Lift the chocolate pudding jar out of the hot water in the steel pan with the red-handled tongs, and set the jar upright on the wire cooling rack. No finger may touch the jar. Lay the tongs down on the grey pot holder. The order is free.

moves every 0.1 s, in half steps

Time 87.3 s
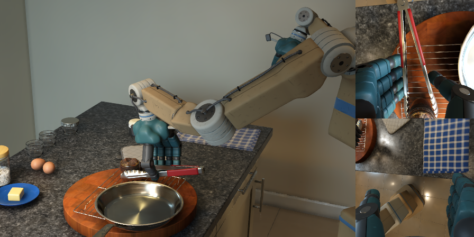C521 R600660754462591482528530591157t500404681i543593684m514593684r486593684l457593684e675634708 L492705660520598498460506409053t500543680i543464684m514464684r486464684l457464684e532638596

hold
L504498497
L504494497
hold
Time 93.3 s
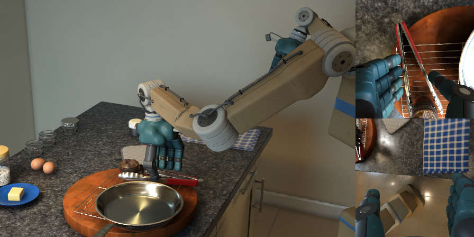C521 R600660754462591482528530591157t500404681i543593684m514593684r486593684l457593684e675633708 L493705660510599501459505409060t500544680i543459684m514459684r486459684l457459684e533639590

hold
L508494497
L521492494501498504500
L535490492503496508500
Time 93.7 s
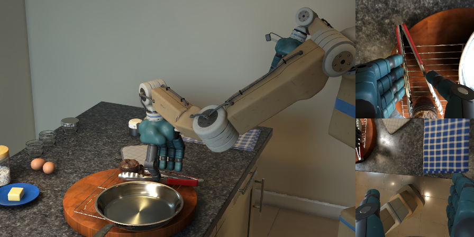C521 R600660754462591482528530591157t500404681i543593684m514593684r486593684l457593684e675633708 L494705660509600501460505409051t500540680i543463684m514463684r486463684l457463684e533640588

L547494490506494509500
L553498489506492511500
L555500491506490511500
L555502491506490511500
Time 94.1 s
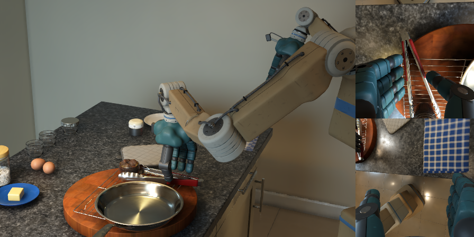C521 R600660754462591482528530591157t500404681i543593684m514593684r486593684l457593684e675633708 L504705658501600505465505407051t500540680i543463684m514463684r486463684l457463684e537642578

L549508492506492509500
L539512493503496508500
L530516495503498506500
L523518494
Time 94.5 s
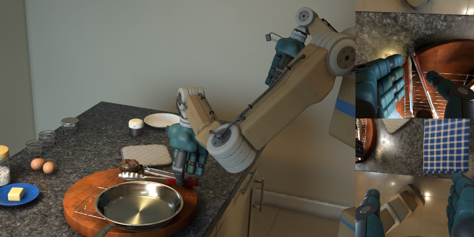C521 R600660754462591482528530591157t500404681i543593684m514593684r486593684l457593684e675633708 L512708657494599508468506405051t500540680i543463684m514463684r486463684l457463684e543647573

L517516495500498502500
L512510498
L508504499
hold
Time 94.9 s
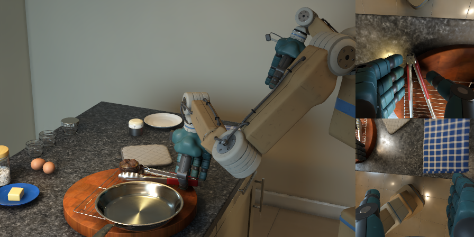C521 R600660754462591482528530591157t500404681i543593684m514593684r486593684l457593684e675633708 L515711657493599508469506405051t500540680i543463684m514463684r486463684l457463684e546650572

hold
hold
hold
hold
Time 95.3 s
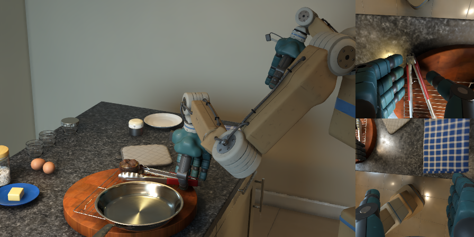C521 R600660754462591482528530591157t500404681i543593684m514593684r486593684l457593684e675633708 L515711657493599508469506405051t500540680i543463684m514463684r486463684l457463684e546650572

L502496500
hold
hold
Lt500497500i500503499m500503499r500503499l500503499
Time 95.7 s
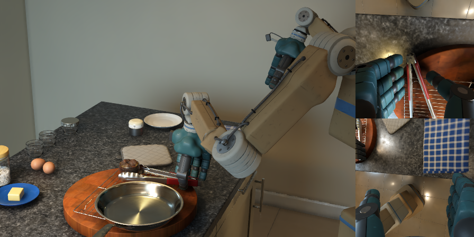C521 R600660754462591482528530591157t500404681i543593684m514593684r486593684l457593684e675633708 L515711657493599508469506405051t500540680i543463684m514463684r486463684l457463684e546650572

Lt500487501i500511500m500511500r500511500l500511500
hold
Lt500489500i500508500m500508500r500508500l500508500
hold
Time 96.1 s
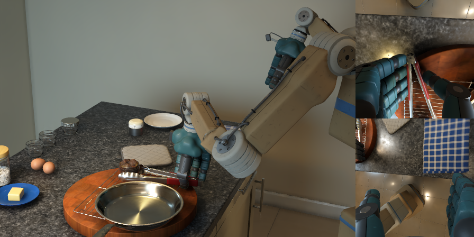C521 R600660754462591482528530591157t500404681i543593684m514593684r486593684l457593684e675633708 L515711657493599508469506405032t500530681i543473684m514473684r486473684l457473684e546650572

Lt500495499i500502499m500502499r500502499l500502499
Lt500493498i500503499m500503499r500503499l500503499
Lt500490498i500504499m500504499r500504499l500504499
Lt500488497i500505499m500505499r500505499l500505499
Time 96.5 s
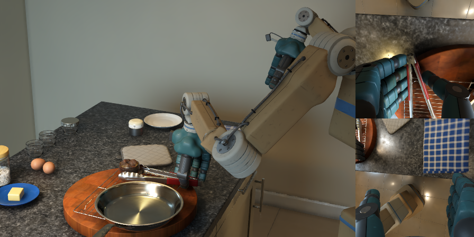C521 R600660754462591482528530591157t500404681i543593684m514593684r486593684l457593684e675633708 L515711657493599508469506405029t500528681i543474684m514474684r486474684l457474684e546650572

Lt500487497
Li500505499m500505499r500505499l500505499
Lt500487497
Lt500503500i500501500m500501500r500501500l500501500
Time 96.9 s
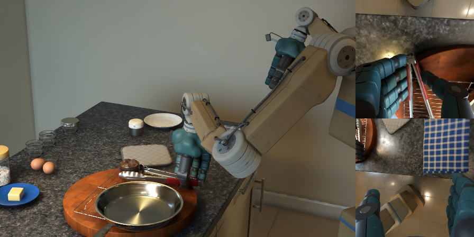C521 R600660754462591482528530591157t500404681i543593684m514593684r486593684l457593684e675633708 L515711657493599508469506405027t500527681i543474684m514474684r486474684l457474684e546650572

Lt500505500
Lt500507499
Li500501499m500501499r500501499l500501499
Lt500502498i500502499m500502499r500502499l500502499
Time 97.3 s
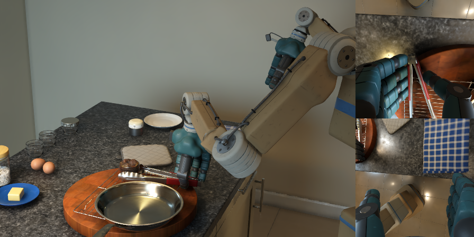C521 R600660754462591482528530591157t500404681i543593684m514593684r486593684l457593684e675633708 L515711657493599508469506405032t500532681i543474684m514474684r486474684l457474684e546650572

Lt500498499
Lt500494499
Lt500490500i500499500m500499500r500499500l500499500
Lt500488500
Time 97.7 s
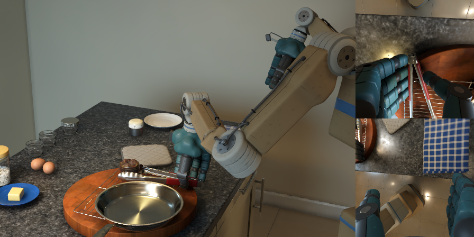C521 R600660754462591482528530591157t500404681i543593684m514593684r486593684l457593684e675633708 L515711657493599508469506405030t500531680i543475683m514475683r486475683l457475683e546650572

Lt500488502i500498501m500498501r500498501l500499501
Lt500488501i500500501r500500501
Lt500491501m500501501
Lt500495499i500504500m500504500r500504500l500504500
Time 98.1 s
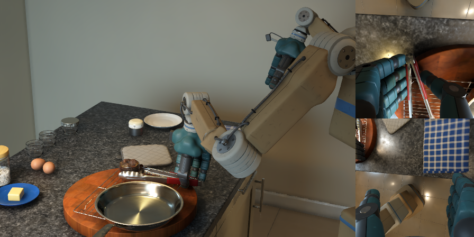C521 R600660754462591482528530591157t500404681i543593684m514593684r486593684l457593684e675633708 L515711657493599508469505405028t500525683i543471685m514471685r486471685l457471685e545650572

hold
L504498499
L508498499
L512498498
